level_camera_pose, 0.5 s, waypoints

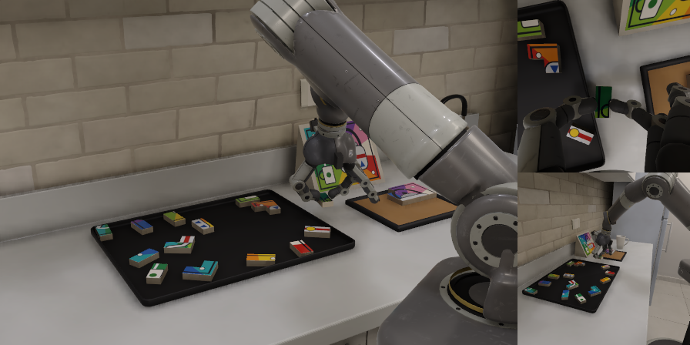R 142 508 1286, -4 96 27, 97 -3 24, 19, tips 0 -23 158, 30 110 168, 0 20 160, -30 110 168. Base. Camera 562, 0 33 94, 100 1 0
R536627571496596527597497524019t500500500i500500500m500500500r500500500 B500500500

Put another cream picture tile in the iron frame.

R566629570490596526589497546004t500501499m500497499
